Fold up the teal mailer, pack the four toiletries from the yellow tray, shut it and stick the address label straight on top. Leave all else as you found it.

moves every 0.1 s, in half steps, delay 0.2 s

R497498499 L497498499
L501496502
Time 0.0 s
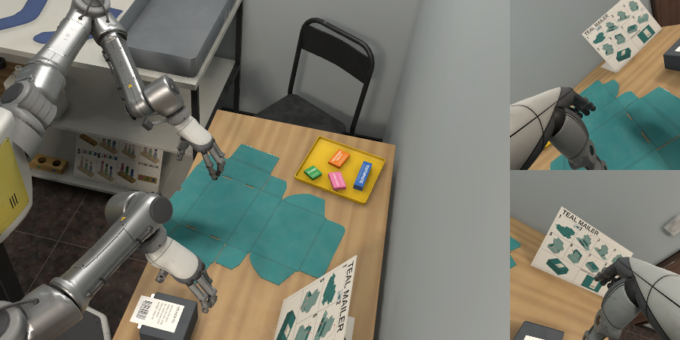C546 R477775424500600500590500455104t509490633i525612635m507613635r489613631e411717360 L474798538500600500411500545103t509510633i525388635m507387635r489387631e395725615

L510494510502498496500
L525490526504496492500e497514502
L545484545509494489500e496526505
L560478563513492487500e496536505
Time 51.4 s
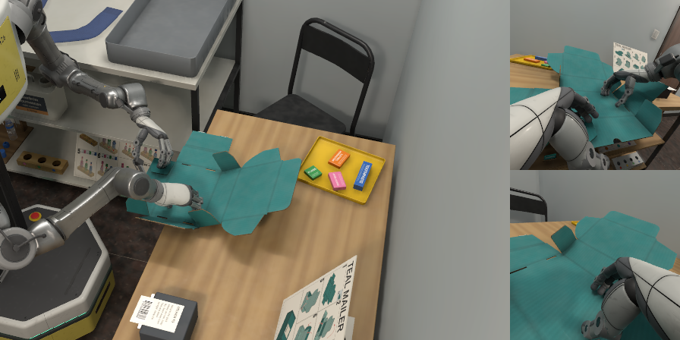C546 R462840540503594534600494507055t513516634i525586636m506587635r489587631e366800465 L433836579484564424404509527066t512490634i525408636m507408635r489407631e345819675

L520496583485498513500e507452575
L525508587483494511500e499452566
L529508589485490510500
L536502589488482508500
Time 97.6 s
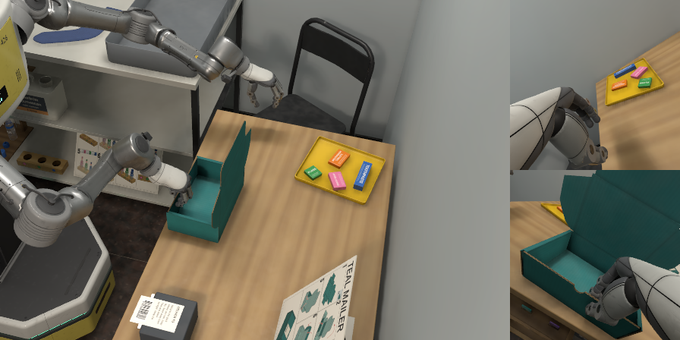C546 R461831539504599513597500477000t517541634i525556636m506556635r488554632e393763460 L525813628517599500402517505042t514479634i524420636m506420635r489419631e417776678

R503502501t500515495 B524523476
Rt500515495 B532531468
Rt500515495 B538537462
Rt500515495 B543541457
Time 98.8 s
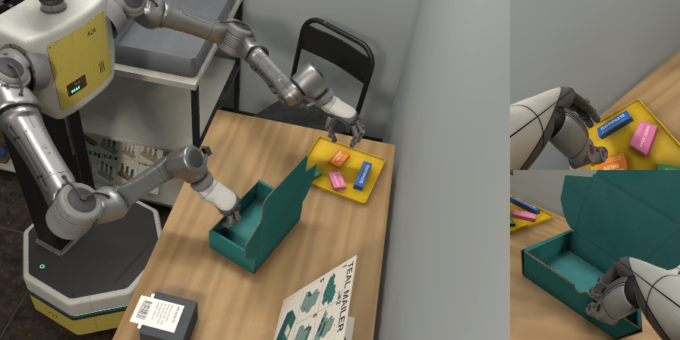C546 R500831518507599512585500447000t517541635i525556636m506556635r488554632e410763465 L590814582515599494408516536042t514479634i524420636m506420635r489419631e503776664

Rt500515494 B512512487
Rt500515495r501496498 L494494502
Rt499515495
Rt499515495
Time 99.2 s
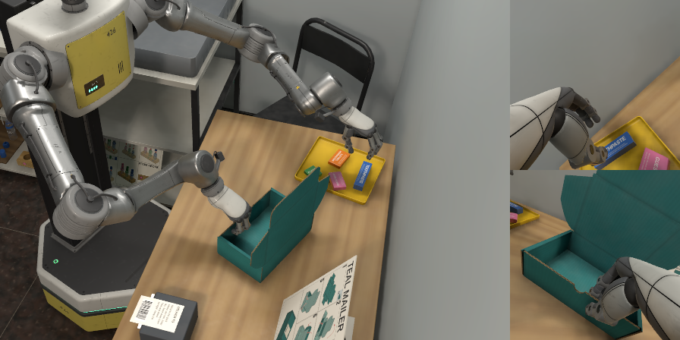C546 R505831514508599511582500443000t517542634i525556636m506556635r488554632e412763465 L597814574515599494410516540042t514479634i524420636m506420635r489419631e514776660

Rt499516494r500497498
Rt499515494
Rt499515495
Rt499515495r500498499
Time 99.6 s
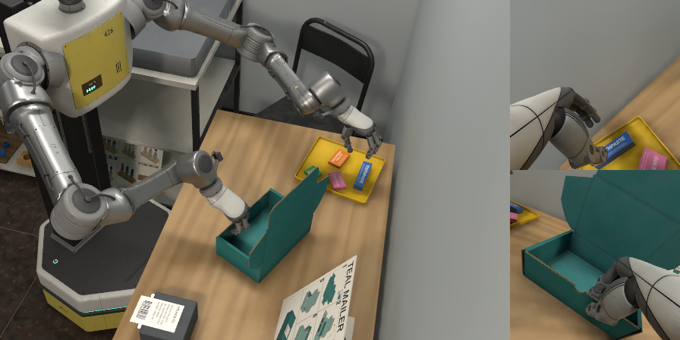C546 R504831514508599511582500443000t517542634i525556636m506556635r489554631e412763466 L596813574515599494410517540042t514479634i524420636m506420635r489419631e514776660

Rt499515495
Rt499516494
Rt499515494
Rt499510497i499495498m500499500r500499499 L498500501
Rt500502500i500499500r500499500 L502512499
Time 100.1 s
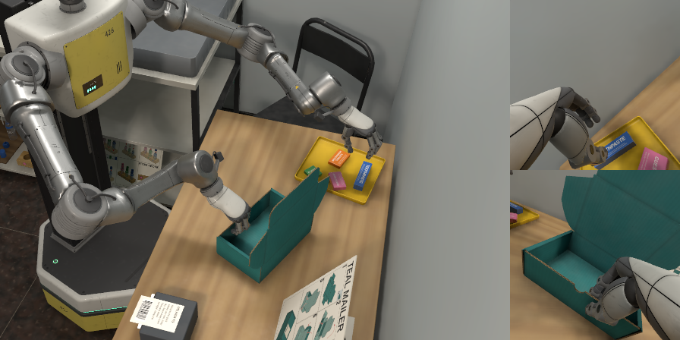C546 R504831514508599511582500443000t517542634i525556636m506556635r489554631e413763466 L596813574515599494410517540042t514479634i524420636m506420635r489419631e514776660

Rt500499500i500501500m500501500r500501500 L504522499i500501500
L507526500
Rt500501500i500499500m500499500r500499500 L507526500499498498500
R497498499t500501500i500499500m500500499r500499500 L504526499
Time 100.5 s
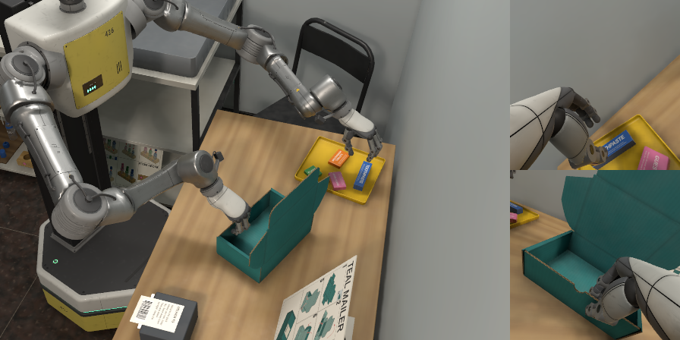C546 R505831514508599511582500443002t517540635i525558636m506557636r489555632e413763466 L598818574515599494410516540042t514479634i524420636m506420635r489419631e513778659

Rt500498500i500502500m500502500r500502500 L506524501
Rt499494499i500510500m500508499r500510501 L507524500
R497490499t500499499i499504499m500503500r500504500 L506526498m500501500r500501500
R497468499t500498500i500504499m500504500r500506499 L506526501
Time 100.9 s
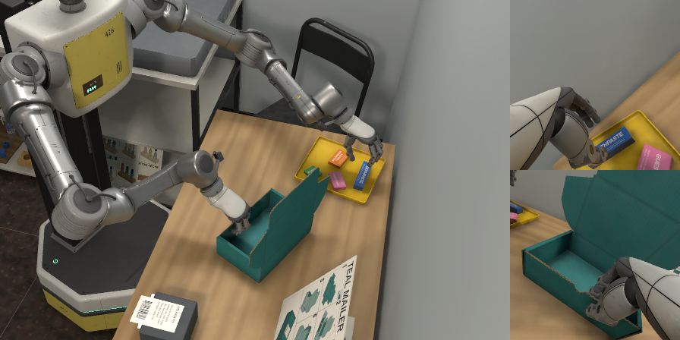C546 R504831514508599511582500443006t516538635i525560636m506559635r489558632e413763466 L600824575516599493410517539042t514479634i524421636m506420635r489419631e512780657

R495446496t500499500m500502500r500504499 L507524503499498498500
R490432485499500498500t499495500i500505500m500506500r500508500 L506524501
R480432467498498497500t500497500i500502500m500503500r500503500e475452471 L504524499
R468440442497496492500t499495500i500504500m500505500r500504500e445452458 L502520499
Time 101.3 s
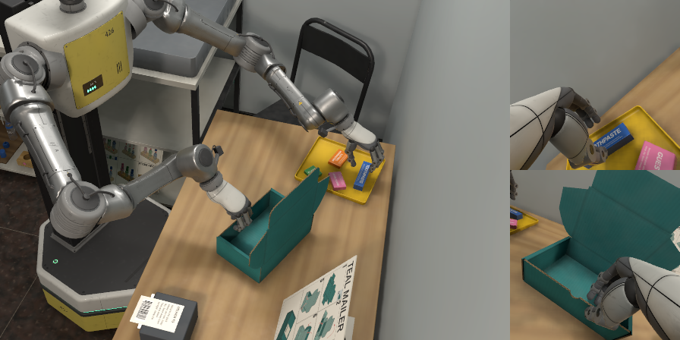C546 R504823514508599511582499443012t516536634i525564635m506563635r489564631e412760464 L602829575516598493409518539042t514479634i524421636m506421635r489420631e512782655

R457448423496496491500t500497500e422458454 L502518499
R450452416495494489500t499495500i500505500m500506500r500506500e410464457 L500516500
R451452417495494489500t500498500i500502500m500502500r500502500e409462463 L498512501
R454452418495496489500t499495500i500505500m500504500r500505500e408458468 L498512501
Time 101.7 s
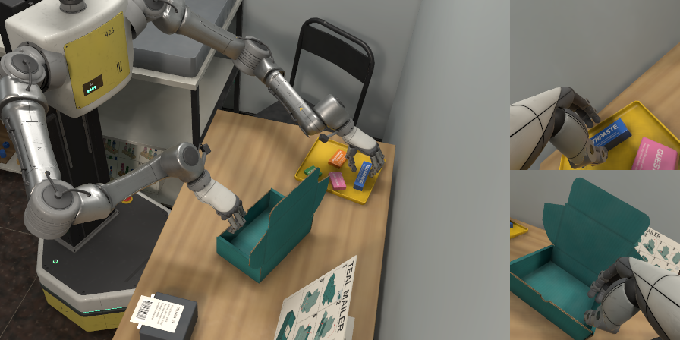C546 R496809498515599508584492446023t515530634i525569635m506570635r489570631e396748454 L603835574516598493409518539042t514479634i524421636m506421635r489420631e511785653

R454452418495496489500t500497500i500503500r500502500 L498512501
R453454416495494489500t499494500i500506500m500505500r500505500 L498510501
R453454416495494489500t500498500i500502500m500502500r500502500 L497510499
R454452415495496489500t500497500i500503500m500503500r500503500 L497510499
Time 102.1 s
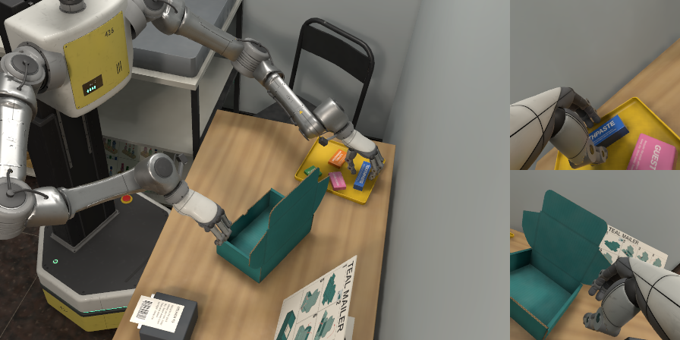C546 R487799480523597505585483450032t514526634i525574635m506574635r489574631e376740448 L603838575516598493409518538042t514479634i524421636m506421635r489420631e510786652

R459458426496496491500t500499500r500502500e428460498 L498510501
R475476459t500500501
Rt500501500
R501500502
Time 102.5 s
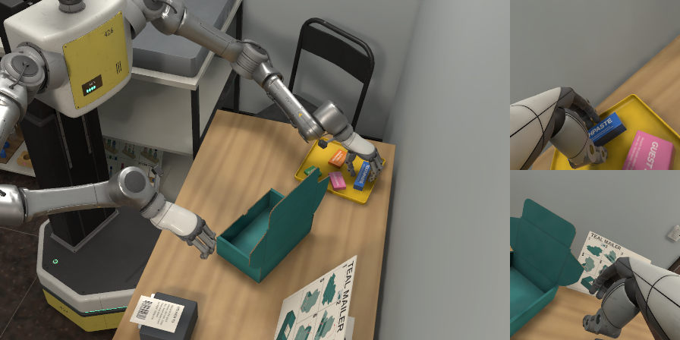C546 R480791465529596503585476453037t514524634i525577635m506577635r489578631e360732447 L603839575516598493409518538041t514478634i524421636m506421635r489420631e509786651

Lt500497500i500504500m500502500r500502500
Lt501493500i500506500m500506500r500506500
Lt502490500i500506500m500509500r500509500
Lt501495500i500506500m500505500r500505500
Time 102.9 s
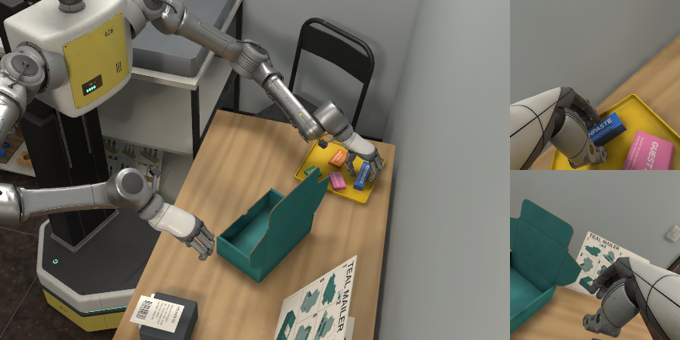C546 R480791465529596503585476453036t514525634i525577635m506577635r489578631e360732447 L603839574516598493409517538036t514476634i524424636m506423635r489422631e510786651

Lt501496500i500506500m500505500r500505500
Lt500497499i500503499m500500499r500501500
Lt501491498i500504498m500501499r500501500
Lt501486497i500506498m500502499r500502499
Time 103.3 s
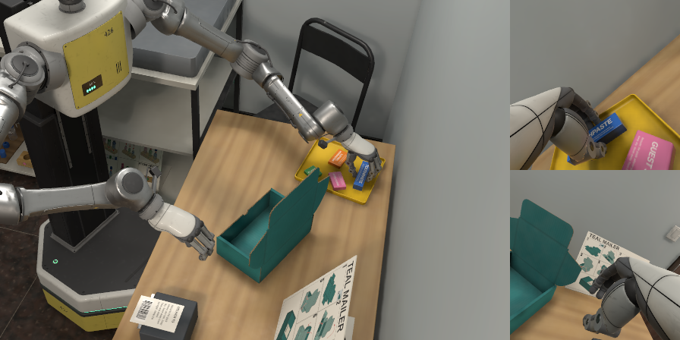C546 R480791465529596503585476453036t514525634i525577635m506577635r489578631e360732447 L603839574516598493409518538027t515472635i525429636m506428636r489428632e509786651

Lt501487496m500503499
L498500501t501487496i499507498m500504499
Lt501488497
Lt501488497
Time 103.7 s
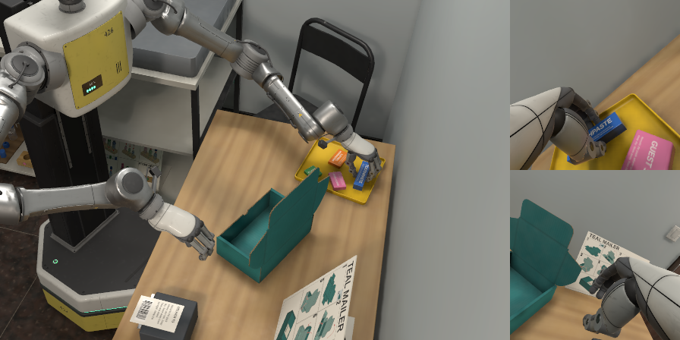C546 R480791465529596503585476453036t514525634i525577635m506577635r489578631e360732447 L603840575516598493409518538026t515470634i525428635m506428635r489428631e509787651

Lt501488497
Lt501488497
Lt501488497
Lt501488497
Lt501488497
Lt501488497
R501498502 Lt501488497
Lt501488497
Lt501488497
Lt500488497
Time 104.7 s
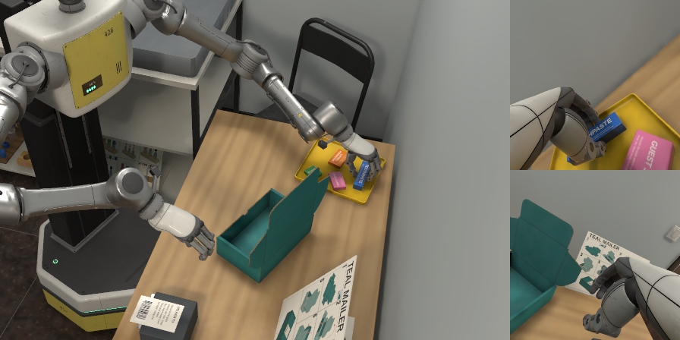C546 R480791465529596503585476453036t514525634i525577635m506577635r489578631e361732447 L603840574516598493409518538025t515470634i525429635m506428635r489428631e509787651

L498498501t500488497
L498486501t500488497
L498466501t500488497
L498440501t500488497
L496418501t500488497e520464515
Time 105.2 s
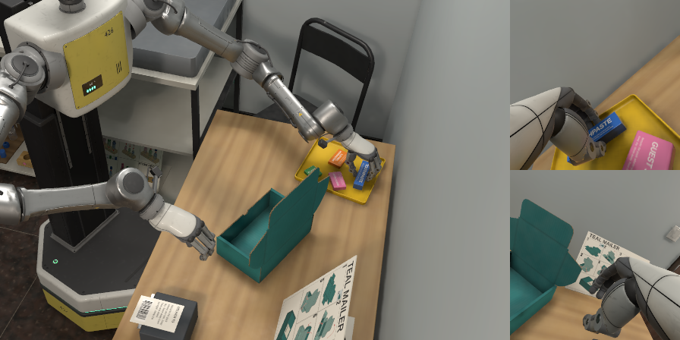C546 R480791465529596504585476453036t514525634i525577635m506577635r489578631e361732447 L603837574516598493409518538025t515471634i525429635m506428635r489428631e510786652

L477414494501504502500t500488497
L452424482503508505500t500488497
L425448471506514508500t500488497
L406472462507518510500t500488497
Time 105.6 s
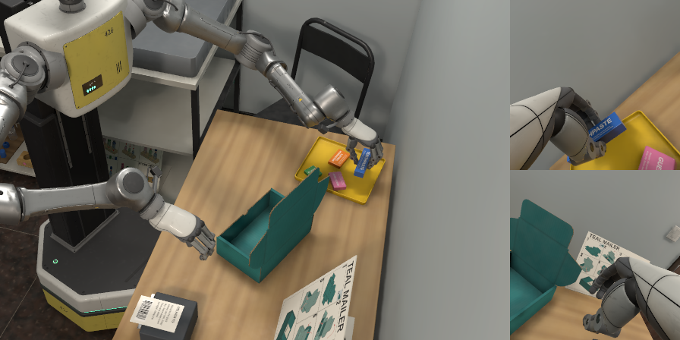C546 R480791465529596503585476453036t514525634i525577635m506577635r489578631e361732447 L598821573515599493410517541025t515471634i525429635m506428635r489428631e513779657

L399488458507518510500t500488497
L399492455505516511500t500488497e502502492
L399492450504514509500t500488497e502504484
L399492448506512508500t500488497e499508474
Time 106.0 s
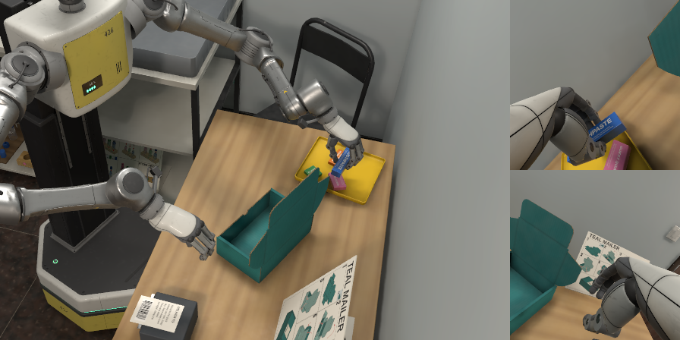C546 R480791465529596504585476453036t514525634i525577635m506577635r489578631e361732447 L578817564508600496415509552025t515471634i525429635m506428635r489428631e513779659

L400492445505512507500t500488497e498512465
L401492444503512508500t500488497e497514461
L403492443502510506500t500488497e497516453
L405492439501508504500t500488497e496516445
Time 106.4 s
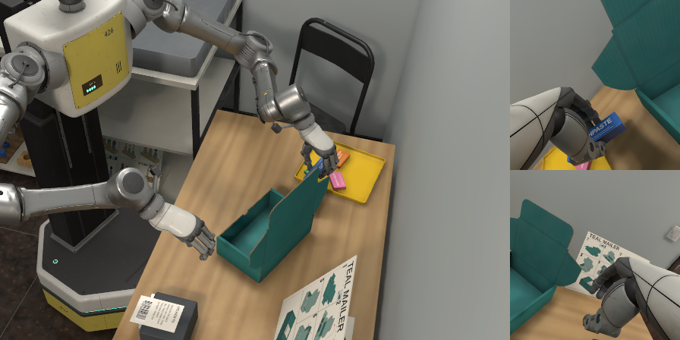C546 R480791465529596504585476453036t514525634i525577635m506577635r489578631e361732447 L557815552503600499420504559025t515471634i525429635m506428635r489428631e512781653

L412494431500506500500t500488497e492518435
L419494424498504497500t500488497e488520429
L426496420495502496500t500488497e483522422
L430496415494500495500t500488497e479520420
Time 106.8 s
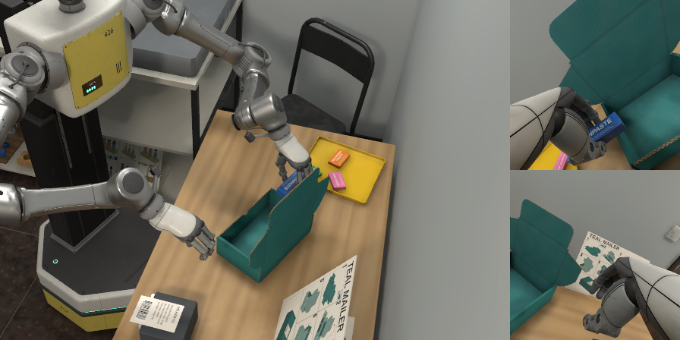C546 R480791465529596503585476453036t514525634i525577635m506577635r489578631e361732447 L538814537503600498422504563025t515471634i525429635m506428635r489428631e511785641

L432496414492500491500t500488497e475518418
L432496414492500491500t500488497e473516417
L434502417492500491500t500488497e469514419
L439508418492500491500t500488497
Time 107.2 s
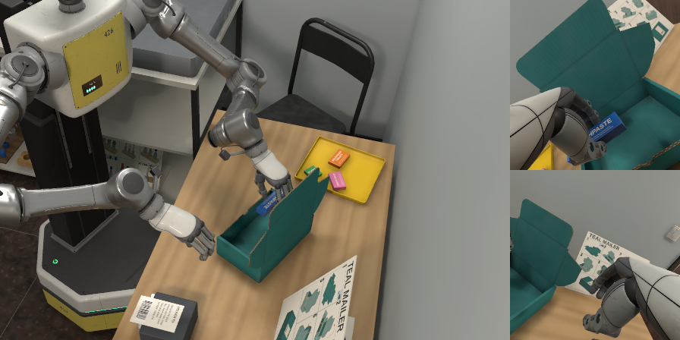C546 R480791465529596503585476453036t514525634i525577635m506577635r489578631e361732447 L526814520508599494423510563025t515471634i525429635m506428635r489428631e507789627

L457532433493502493500t500488497
L480558453t500488497
L502572474t500488497
L513576487497500499500t500488497e481518496
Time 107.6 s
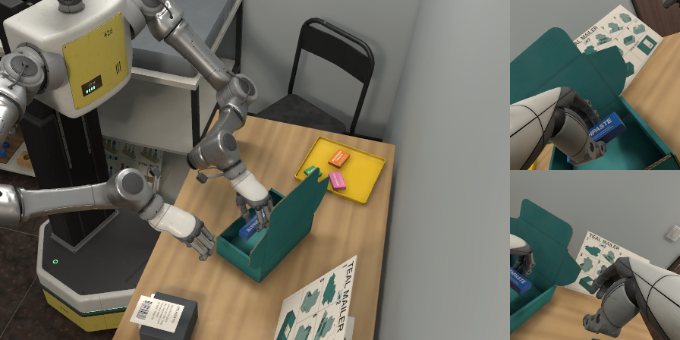C546 R480791465529596504585476453036t514525634i525577635m506577635r489578631e361732447 L515821502514599490424517563025t515471634i525429635m506428635r489428631e499793610

L511566495t500488497e486514500
L507548500t500488497e488512501
L504536502t500488497e490510500
L504534502t500489498i500506499e492508498
